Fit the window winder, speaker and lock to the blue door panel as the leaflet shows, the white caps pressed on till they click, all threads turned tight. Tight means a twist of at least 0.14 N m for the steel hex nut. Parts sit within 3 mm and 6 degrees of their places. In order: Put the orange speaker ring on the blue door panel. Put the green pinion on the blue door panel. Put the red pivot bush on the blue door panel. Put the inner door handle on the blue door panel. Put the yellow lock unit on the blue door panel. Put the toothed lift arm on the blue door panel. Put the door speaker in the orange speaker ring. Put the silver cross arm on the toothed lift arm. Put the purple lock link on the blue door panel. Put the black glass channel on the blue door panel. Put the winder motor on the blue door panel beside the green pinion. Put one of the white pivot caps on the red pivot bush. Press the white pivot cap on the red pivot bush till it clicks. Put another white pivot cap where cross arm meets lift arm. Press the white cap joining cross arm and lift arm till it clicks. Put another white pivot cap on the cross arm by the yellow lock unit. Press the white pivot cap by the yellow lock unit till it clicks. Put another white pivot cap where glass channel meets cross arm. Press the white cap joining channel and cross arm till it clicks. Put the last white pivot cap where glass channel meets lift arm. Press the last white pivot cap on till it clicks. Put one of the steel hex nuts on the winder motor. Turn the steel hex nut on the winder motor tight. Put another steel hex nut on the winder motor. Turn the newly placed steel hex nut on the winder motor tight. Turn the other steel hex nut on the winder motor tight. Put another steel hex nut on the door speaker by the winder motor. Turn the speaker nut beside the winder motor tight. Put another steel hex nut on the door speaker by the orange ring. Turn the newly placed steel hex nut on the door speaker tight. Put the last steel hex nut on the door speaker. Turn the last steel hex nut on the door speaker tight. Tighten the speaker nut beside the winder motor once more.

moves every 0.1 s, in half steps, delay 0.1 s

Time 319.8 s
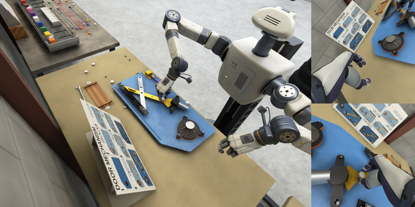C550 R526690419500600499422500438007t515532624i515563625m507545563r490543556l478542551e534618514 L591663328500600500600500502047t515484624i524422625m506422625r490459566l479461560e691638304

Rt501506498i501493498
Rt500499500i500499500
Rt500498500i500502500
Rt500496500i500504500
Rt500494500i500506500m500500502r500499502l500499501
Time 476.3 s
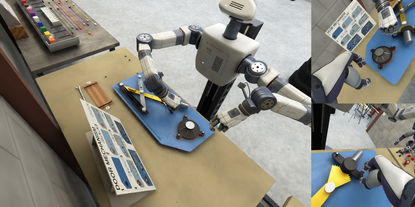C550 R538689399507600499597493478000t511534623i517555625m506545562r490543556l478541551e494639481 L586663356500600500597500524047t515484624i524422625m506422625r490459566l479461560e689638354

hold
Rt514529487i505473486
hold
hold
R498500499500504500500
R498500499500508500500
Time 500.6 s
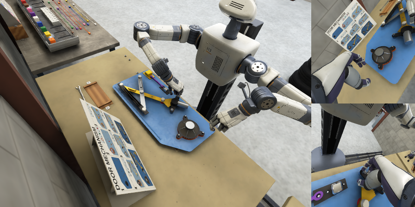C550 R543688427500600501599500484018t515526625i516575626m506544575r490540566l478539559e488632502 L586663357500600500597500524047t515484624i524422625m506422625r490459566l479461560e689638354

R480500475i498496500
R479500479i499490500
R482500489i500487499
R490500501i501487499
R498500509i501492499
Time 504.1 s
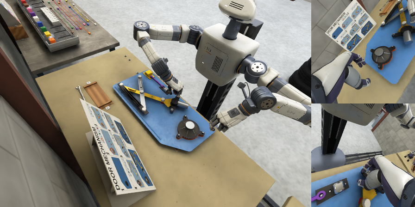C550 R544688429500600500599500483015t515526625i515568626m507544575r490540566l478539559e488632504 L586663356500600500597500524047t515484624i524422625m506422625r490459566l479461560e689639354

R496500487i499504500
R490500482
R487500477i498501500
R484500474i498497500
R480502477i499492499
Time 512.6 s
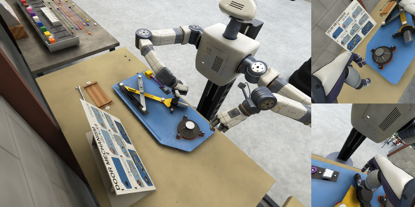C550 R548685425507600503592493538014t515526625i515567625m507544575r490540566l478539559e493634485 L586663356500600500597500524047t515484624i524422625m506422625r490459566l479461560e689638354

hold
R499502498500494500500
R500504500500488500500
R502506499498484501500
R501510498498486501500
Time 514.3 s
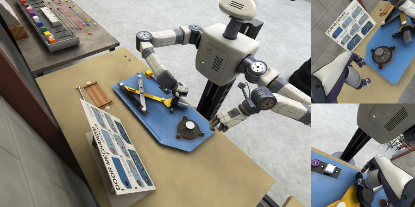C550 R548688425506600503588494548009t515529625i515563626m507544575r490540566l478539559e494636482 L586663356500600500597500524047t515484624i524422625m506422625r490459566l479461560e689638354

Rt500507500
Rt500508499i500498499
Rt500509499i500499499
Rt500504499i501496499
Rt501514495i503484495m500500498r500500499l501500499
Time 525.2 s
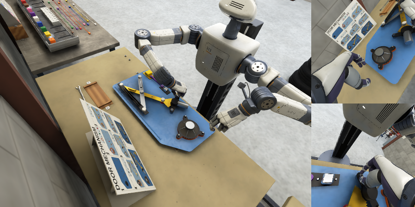C550 R548688425507600501597493522000t512536624i517557625m506545563r490543556l478541551e491637490 L586663356500600500597500524047t515484624i524422625m506422625r490459566l479461560e689638354

hold
R502504499500508500500t512530486i504474487
R502504499500514500500
R502504499500518500500
R501504498500518500500t513530486
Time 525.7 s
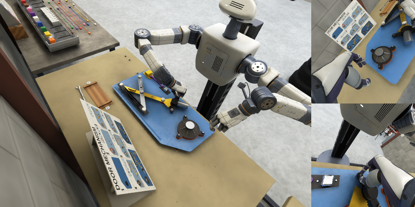C550 R548688425507600501599493515000t511536624i517557625m506545563r490543556l478541551e490637492 L586663356500600500597500524047t515484624i524422625m506422625r490459566l479461560e689638354

hold
R501504498499506498500
Rt515531485i505475487
hold
hold
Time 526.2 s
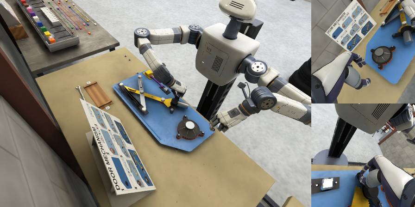C550 R548688425507600500599493511000t511536624i516557625m506545563r490543556l478541551e490637493 L586663356500600500597500524047t515484624i524422625m506422625r490459566l479461560e689638354

R501504498502510499500e498492509
R501504498502518499500
R501504498500516500500
Rt516531485i505475488
hold
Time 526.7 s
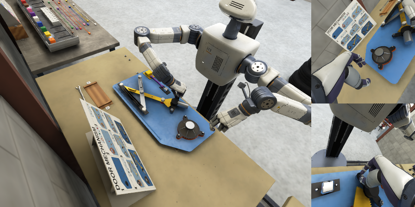C550 R548688425507600500600493503000t511536624i516557624m506545563r490543556l478541551e490636495 L586663356500600500597500524047t515484624i524422625m506422625r490459566l479461560e689638354

hold
R501504498500512500500t517531485
R501504498500522500500
hold
R501504498499510498500
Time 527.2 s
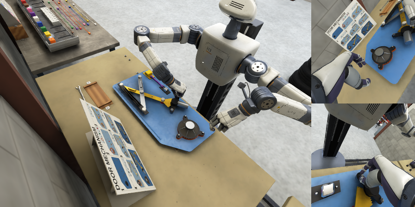C550 R548688425506600499600494494000t511536624i517557625m506545563r490543556l478541551e489636498 L586663357500600500597500524047t515484624i524422625m506422625r490459566l479461560e689638354

Rt518532485
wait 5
Rt510517494i501487495
Rt500499500i500499500
Rt500498500i500502500
Rt500496500i500504500
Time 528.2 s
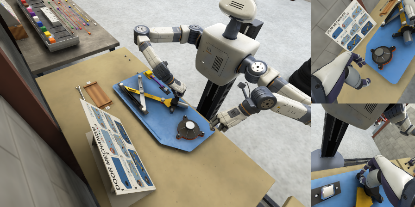C550 R548688425507600499599493493004t511533624i517559625m506545563r490543556l478541551e489636498 L586663356500600500597500524047t515484624i524422625m506422625r490459566l479461560e689638354

Rt502491500i499509500m500500502r500499502l500499501
Rt503490500i498511500m500498506r500497503l501497503
Rt504491500i498506500m500499505r500498506l500498505
Rt503497500i499501500m500499508r500499504l500499503
Rt502501500r500500503l500500502
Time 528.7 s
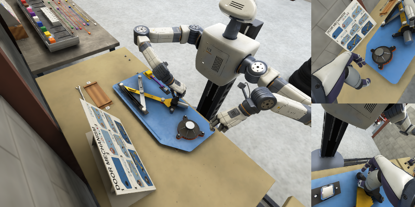C550 R548689425507600499599493492017t515524624i515568625m506544570r490541561l478539555e489636498 L586663356500600500597500524047t515484624i524422625m506422625r490459566l479461560e689638354

Rt500503500m500500505r500500502l501500502
R500490500r500500502
R500476500m500500502r500500502
R500458500r500500502l500500502
R500446500r500500502e502468499
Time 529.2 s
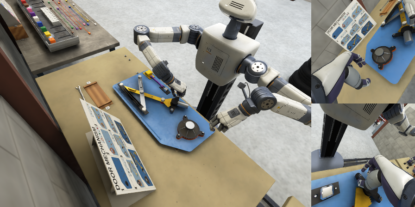C550 R548685425507600499599493492014t515526624i515568625m506543574r490540564l479539558e489634498 L586663356500600500597500524047t515484624i524422625m506422625r490459566l479461560e689638354

R500446500r500500502l500500502
R500454500
R500472500
R500488500
hold
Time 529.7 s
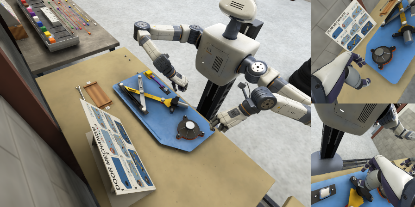C550 R548676425507600499599493492014t515526624i515567625m506543574r490540566l479539560e489629499 L586663356500600500597500524047t515484624i524422625m506422625r490459566l479461560e689638354

hold
R491500478502494499500
R482498453502488499500
R469498419502480499500e521504418
R462500401501476502500e532502400
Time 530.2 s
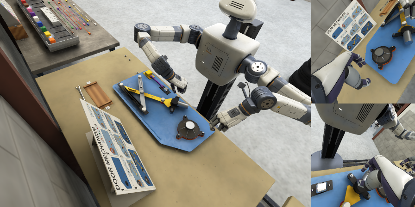C550 R545675417508600500600492499014t515526624i515567625m506543574r490540566l479539560e491630490 L586663356500600500597500524047t515484624i524422625m506422625r490459566l479461560e689638354

R461504399501476502500e541504394
R468510414500478500500e542510406
R479522444500486500500
R489536470499492502500
R495544491
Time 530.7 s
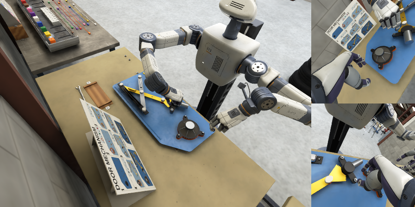C550 R538679399507600502599493514014t515526624i515567625m506543574r490540566l479539560e499633470 L586663356500600500597500524047t515484624i524422625m506422625r490459566l479461560e689638354

R498540499
R498526501
hold
R500502500
hold
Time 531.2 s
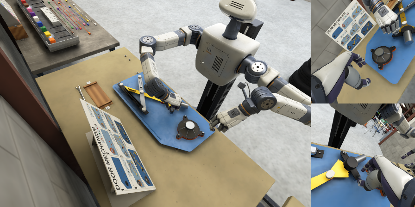C550 R538685399506600501599494515014t515526624i515567625m506543574r490540566l479539560e499636470 L586663356500600500597500524047t515484624i524422625m506422625r490459566l479461560e689638354

hold
R500508500499500498500
R500516500
R500520500
R500518500e500502500
R500512500
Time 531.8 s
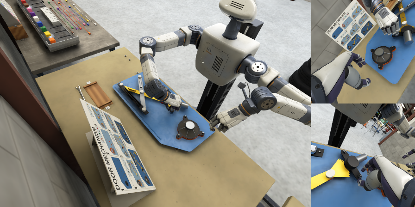C550 R538688399507600501599493515014t515526624i515567625m506543574r490540566l479539560e499638470 L586663356500600500597500524047t515484624i524422625m506422625r490459566l479461560e689638354

hold
hold
hold
Rt500503500i500496500
hold
Rt500503500i500496500
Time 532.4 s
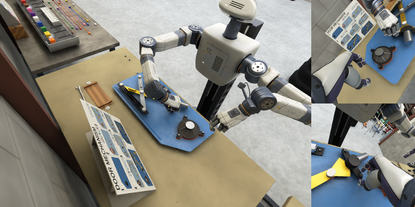C550 R538689399507600501599493515010t515529624i515564625m506543574r490540566l479539560e499638470 L586663356500600500597500524047t515484624i524422625m506422625r490459566l479461560e689638354

Rt500503500i500496500
Ri500496500
Rt500503500i500496500
Ri500495500
Rt500503500i501496500
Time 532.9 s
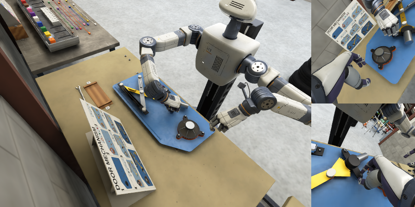C550 R538689399507600501599493515004t515532624i516559625m506543574r490540566l479539560e499638470 L586663356500600500597500524047t515484624i524422625m506422625r490459566l479461560e689638354

Rt500503500i501495500
Rt500504499i501494498
Rt502515495i503483493m500500497r500500498l500501498
Rt503526489i505474486r500500497l501500497
Rt503528487i505472485m500500497l501500497
Rt503528488i505472486m500500497r500500497l501501497
Rm500500497r500500497l501500498
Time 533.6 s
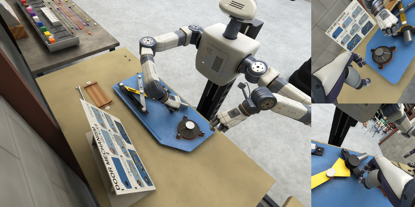C550 R538689399507600501599493515000t515535623i516556625m506544570r490540562l479540556e499638470 L586663356500600500597500524047t515484624i524422625m506422625r490459566l479461560e689638354

Rm500500497l500500498
Rm500500497r500500497l500500498
R500500500500504500500
R500498500500514500500i506472485m500500497r500501497l500501498
R500498500500524500500
R500498500500530500500m500500497l500501498
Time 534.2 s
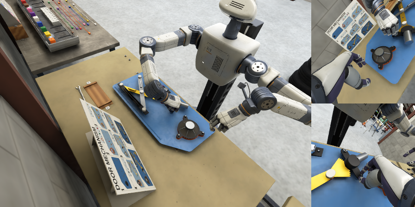C550 R538689399507600501599493509000t515535624i516556625m507544566r490541558l479540553e498638473 L586663356500600500597500524047t515484624i524422625m506422625r490459566l479461560e689638354

R498500501500534500500t505528488r499501498
R499500498500534500500
R499498498500532500500m500501498r499501499l500501499e484492530
R498498499498520501500
hold
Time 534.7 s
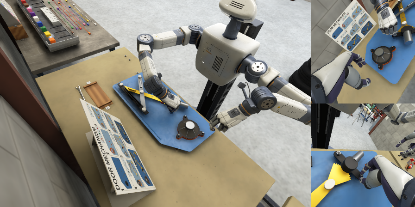C550 R538689399507600499598493481000t511535623i516556625m507545563r490542556l478542551e495637480 L586663356500600500597500524047t515484624i524422625m506422625r490459566l479461560e689638354

Rt509528488r500501500
hold
hold
R499500496500506500500
R499500496500512500500t510528487i505473486
R498498499500516500500
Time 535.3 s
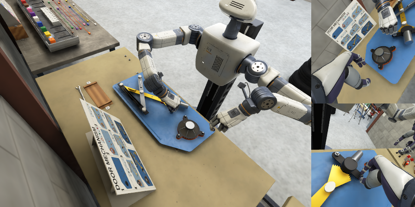C550 R538689399507600498597493477001t511535623i517556625m507545562r490543556l478542551e494637481 L586663356500600500597500524047t515484624i524422625m506422625r490459566l479461560e689638354

R498498499500516500500
hold
Rt511528488i504473486
hold
Rt512528487
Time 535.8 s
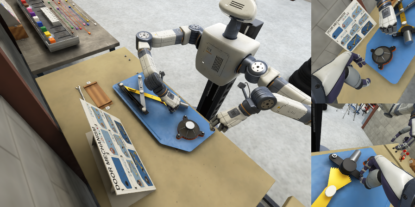C550 R538689399507600498595493471000t511535623i517556625m507545562r490543556l478542551e493637483 L586663356500600500597500524047t515484624i524422625m506422625r490459566l479461560e689638354

hold
R499500498500504500500
R499500498500506500500
R498498499500510500500t514529487
R498498499500510500500e497492509
R498500499500508500500e498490507
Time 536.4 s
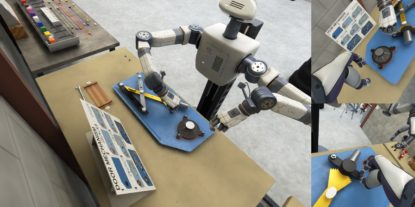C550 R538689399507600498593493465000t511535623i517556625m507545562r490543556l478542551e493636484 L586663356500600500597500524047t515484624i524422625m506422625r490459566l479461560e689638354

hold
hold
hold
Rt516529486
R499498498500502500500
R499498498500508500500
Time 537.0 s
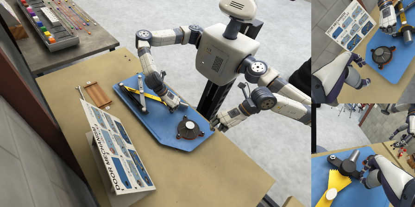C550 R538689399507600498593493464001t512535623i517556625m507545562r490543556l478542551e493636484 L586663356500600500597500524047t515484624i524422625m506422625r490459566l479461560e689638354

R499498498500514500500
R498498499498512501500i504474487
hold
hold
R499500498500510500500t517529486
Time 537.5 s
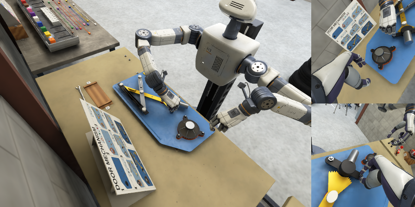C550 R538689399507600497591492459001t512535623i518556625m507545562r490543556l478542551e492635486 L586663356500600500597500524047t515484624i524422625m506422625r490459566l479461560e689638354

R499500498500516500500
hold
R500498500500506500500
hold
hold
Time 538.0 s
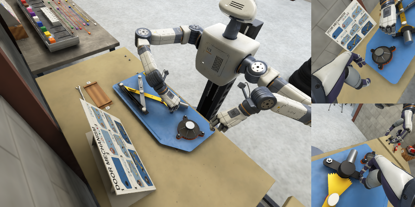C550 R538689399507600496588492452001t512535623i518556625m507545562r490543556l478542551e492634488 L586663356500600500597500524047t515484624i524422625m506422625r490459566l479461560e689638354

hold
Rt510516495i501486495
Rt500499500i500499500
Rt500498500i500502500
Rt501496500i500504500
Rt502492500i499509499m500499503r500499502l500499501
Rt503492500i498510499m500499506r500499504l501497503
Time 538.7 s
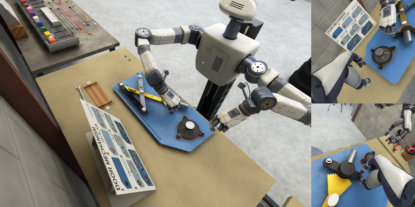C550 R538688399507600496587492452010t512528624i517563625m507544564r490542557l478541551e492634488 L586663356500600500597500524047t515484624i524422625m506422625r490459566l479461560e689638354

Rt503496501i498507500l500499504
Rm500500506r500499506l500499503
Rm500500506r500499505l501499506
Rm500500502r500499505
R500492500m500500502r500500502
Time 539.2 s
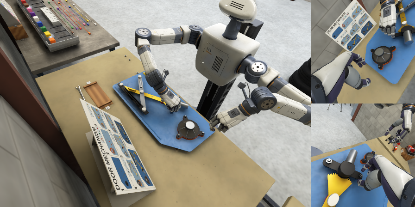C550 R538688399507600496587492452015t515526625i516568625m507544572r490540565l479539559e492634488 L586663356500600500597500524047t515484624i524422625m506422625r490459566l479461560e689638354

R500478500m500500502r500500502
R499458498
R499444498e502464501
R500446500e502466501
R500456500
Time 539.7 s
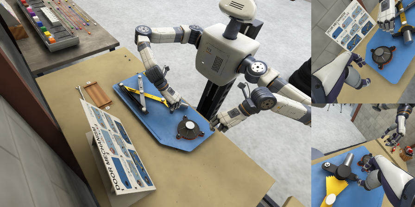C550 R538678399506600496587493452015t515526625i516568625m507544574r490541566l479539559e492629488 L586663356500600500597500524047t515484624i524422625m506422625r490459566l479461560e689638354

R500472500
R498486501
hold
hold
hold
R489500520502510501500
